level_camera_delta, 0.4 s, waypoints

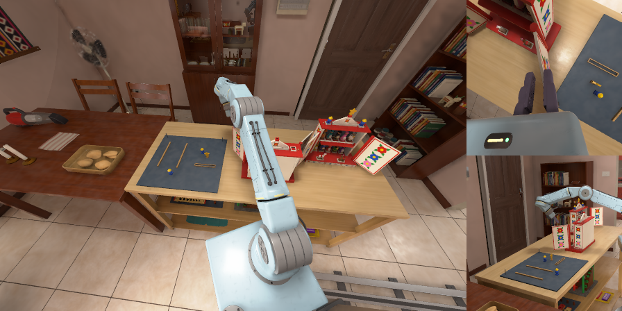R 15 520 665, 32 80 -51, -85 0 -53, 15. Base. Head -19 49. Camera 771, 0 76 65, 100 0 0

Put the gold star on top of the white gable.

R469492497502478508500 B500500500
